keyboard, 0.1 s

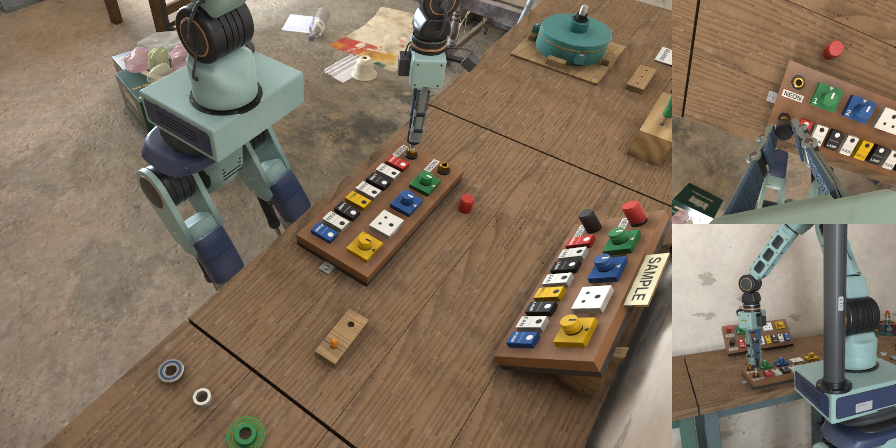R 177 670 891, 0 100 0, -4 0 -100, 27. Base. Camera 777, 1 74 68, 100 -2 0

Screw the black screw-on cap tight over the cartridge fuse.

> f2 x11
